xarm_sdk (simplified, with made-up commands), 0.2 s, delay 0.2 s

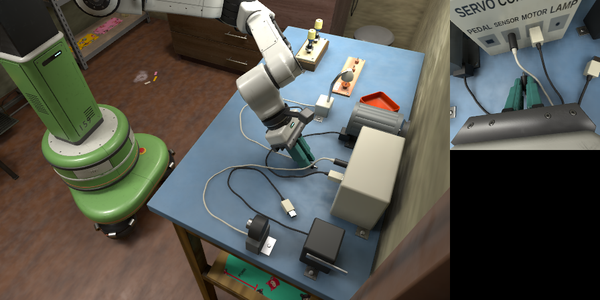R 936 -106 19, 62 -8 -78, -13 -99 0, 13. Base. Camera 983 -599 621, -31 57 -76, 91 41 -6
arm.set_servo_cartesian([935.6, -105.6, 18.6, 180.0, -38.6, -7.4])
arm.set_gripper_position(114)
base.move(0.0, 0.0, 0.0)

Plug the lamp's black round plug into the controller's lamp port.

arm.set_servo_cartesian([907.2, -98.9, 45.5, 180.0, -38.7, -7.4])
arm.set_gripper_position(2)
base.move(0.1, 0.0, 0.0)
